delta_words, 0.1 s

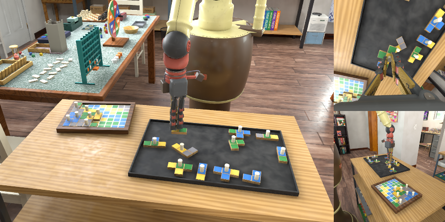R 30 560 870, 1 100 0, 27 -1 -96, 11. Camera 668, 0 51 86, 100 0 0

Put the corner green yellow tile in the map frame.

R left 47 away 30 ccw 1 close 11
